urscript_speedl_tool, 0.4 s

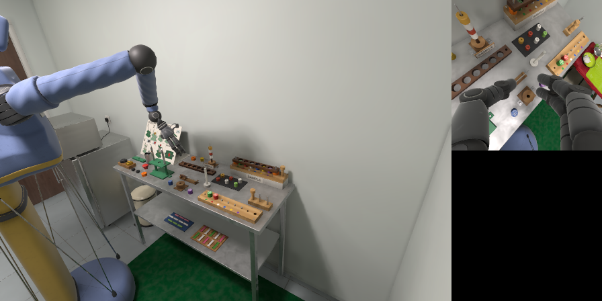R -329 618 1337, 50 85 -13, 12 -22 -97, 39, tips 0 -31 176, 15 30 178, -15 30 178. Base. Camera 1702, -3 43 90, 100 8 0

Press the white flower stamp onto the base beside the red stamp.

speedl(in_tool([-0.081, -0.182, -0.126, 0.11, -0.12, -0.12]), a=5)
rq_move(189)
set_thumb([0.000, 0.000, 0.000])
set_index([0.000, 0.000, 0.000])
set_middle([0.000, 0.000, 0.000])
set_base([0.000, 0.000, 0.000])
